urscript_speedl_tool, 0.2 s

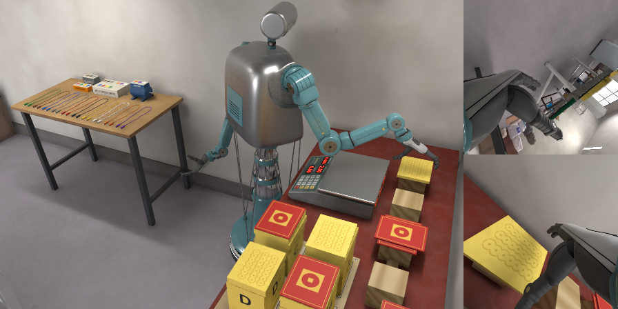R 730 1000 1387, 0 100 -3, 88 -1 -48, 96, tips 15 -37 106, 22 130 107, 4 130 108. L -335 1194 1766, -85 -39 -35, 35 -92 17, 96, tips 15 12 123, 21 -106 124, 4 -106 125. Base. Camera 1933, -4 54 84, 100 7 0

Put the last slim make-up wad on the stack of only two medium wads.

speedl(in_tool([0.119, 0.027, 0.075, 0.02, 0.03, 0.01]), a=5) # right
rq_move(0) # right
set_thumb([0.000, 0.000, 0.000]) # right
set_index([0.000, 0.000, 0.000]) # right
set_middle([0.000, 0.000, 0.000]) # right
speedl(in_tool([0.000, 0.000, 0.000, 0.00, 0.00, 0.00]), a=5) # left
rq_move(0) # left
set_thumb([0.000, 0.000, 0.000]) # left
set_index([0.000, 0.000, 0.000]) # left
set_middle([0.000, 0.000, 0.000]) # left
set_base([0.000, 0.000, 0.00])
